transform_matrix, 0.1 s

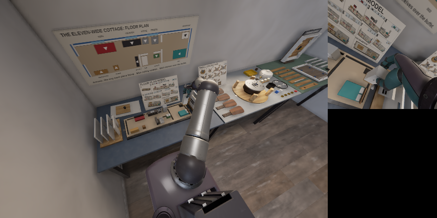R 654 -356 186, -12 10 -99, 99 -5 -12, 28, tips 16 25 124, 24 68 125, 6 68 125, -10 42 56, -22 42 51. Base. Camera 14 124 944, 58 -22 -78, -36 -93 0
matrix: 0.057 0.992 -0.117 0.654 0.994 -0.046 0.096 -0.356 0.090 -0.121 -0.989 0.186; gripper: 0.028; thumb: 0.016 0.025 0.124; index: 0.024 0.068 0.125; middle: 0.006 0.068 0.125; ring: -0.010 0.042 0.056; little: -0.022 0.042 0.051
base: 0.000 0.000 0.000

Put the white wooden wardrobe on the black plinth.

matrix: 0.006 0.991 -0.133 0.693 0.995 0.007 0.098 -0.348 0.098 -0.133 -0.986 0.152; gripper: 0.013; thumb: 0.019 0.058 0.111; index: 0.021 0.050 0.119; middle: 0.005 0.050 0.118; ring: -0.011 0.042 0.057; little: -0.021 0.041 0.052
